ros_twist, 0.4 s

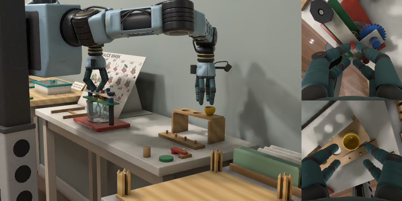R 467 -367 152, 0 0 -100, -67 -74 0, 48, tips 18 -32 131, 19 32 131, -19 32 131, -19 -33 131. L 345 100 155, 1 1 -100, 62 -79 0, 7, tips 19 14 132, 19 -10 129, -19 -10 131, -19 10 131. Base. Camera -755 -1329 430, 69 70 -18, 71 -70 0

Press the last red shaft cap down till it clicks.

right_twist: {linear: {x: 0.001, y: 0.000, z: -0.001}, angular: {x: 0.00, y: 0.00, z: 0.00}}
right_gripper: {position: 0.049}
right_thumb: {thumb_x: 0.000, thumb_y: 0.000, thumb_z: 0.000}
right_index: {index_x: 0.000, index_y: 0.000, index_z: 0.000}
right_middle: {middle_x: 0.000, middle_y: 0.000, middle_z: 0.000}
right_ring: {ring_x: 0.000, ring_y: 0.000, ring_z: 0.000}
left_twist: {linear: {x: 0.001, y: 0.000, z: 0.019}, angular: {x: 0.00, y: 0.00, z: 0.00}}
left_gripper: {position: 0.005}
left_thumb: {thumb_x: -0.003, thumb_y: -0.006, thumb_z: -0.003}
left_index: {index_x: 0.000, index_y: -0.004, index_z: 0.000}
left_middle: {middle_x: 0.000, middle_y: 0.006, middle_z: -0.002}
left_ring: {ring_x: 0.000, ring_y: -0.006, ring_z: -0.002}
cmd_vel: {linear: {x: 0.000, y: 0.000}, angular: {z: 0.000}}
